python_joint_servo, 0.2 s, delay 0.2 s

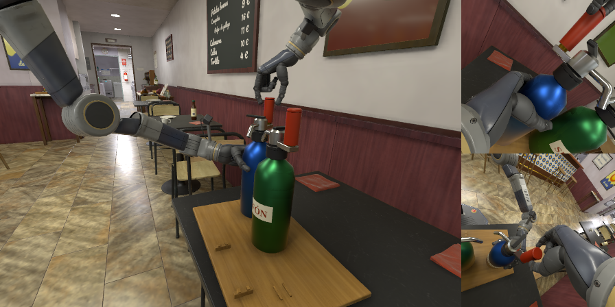R joints 3 84 -76 19 111 -92 -94, 610 -41 355, 0 0 -100, -36 93 0, 21, tips 15 22 125, 16 72 125, 6 43 74, -10 40 66, -22 40 59. L joints -13 30 19 33 85 -60 -34, 560 -56 173, -18 -96 -21, -98 18 0, 86, tips 15 7 123, 21 -95 125, 4 -94 127, -13 -95 123, -28 -94 108. Torso joints 716. Base. Camera 33 -382 409, 73 61 -32, 65 -76 2
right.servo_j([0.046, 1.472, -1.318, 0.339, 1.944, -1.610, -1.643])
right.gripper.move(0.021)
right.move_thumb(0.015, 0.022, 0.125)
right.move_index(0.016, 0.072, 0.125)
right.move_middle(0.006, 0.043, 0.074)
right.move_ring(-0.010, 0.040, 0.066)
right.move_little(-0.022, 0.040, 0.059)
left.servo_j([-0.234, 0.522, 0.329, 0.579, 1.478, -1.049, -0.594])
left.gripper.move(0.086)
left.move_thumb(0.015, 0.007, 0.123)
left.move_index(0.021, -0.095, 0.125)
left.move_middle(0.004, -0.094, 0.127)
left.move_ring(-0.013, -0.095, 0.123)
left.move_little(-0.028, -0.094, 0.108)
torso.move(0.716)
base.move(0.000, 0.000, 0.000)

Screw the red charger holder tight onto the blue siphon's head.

right.servo_j([0.054, 1.472, -1.318, 0.349, 1.942, -1.609, -1.639])
right.move_index(0.016, 0.071, 0.125)
right.move_middle(0.006, 0.044, 0.074)
right.move_little(-0.021, 0.040, 0.059)
left.servo_j([-0.234, 0.521, 0.328, 0.582, 1.477, -1.049, -0.591])
left.gripper.move(0.071)
left.move_thumb(0.013, -0.040, 0.122)
left.move_index(0.021, -0.077, 0.126)
left.move_middle(0.005, -0.070, 0.123)
left.move_ring(-0.012, -0.086, 0.123)
left.move_little(-0.027, -0.087, 0.110)
